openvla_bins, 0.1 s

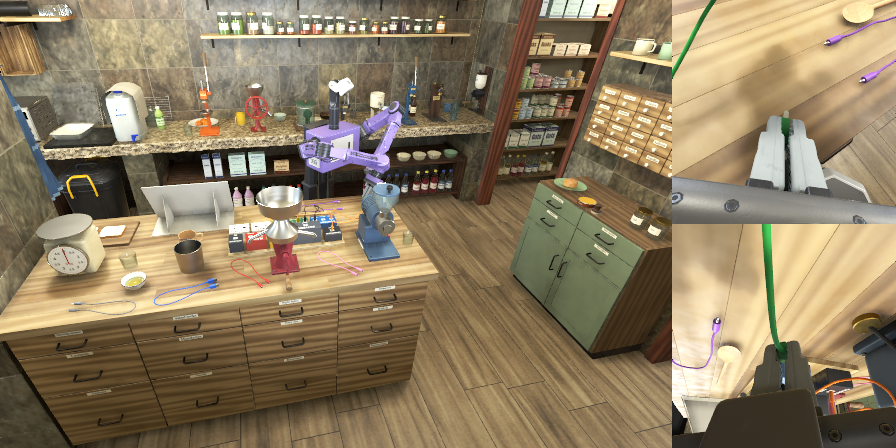R 169 -159 2177, -45 87 19, 69 47 -55, 8. L 198 -239 2355, -37 91 -20, -88 -27 39, 8. Base. Camera 1128, 1 -85 -53

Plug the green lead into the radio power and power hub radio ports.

128 120 119 137 135 115 0 128 128 128 128 128 128 0 128 128 128
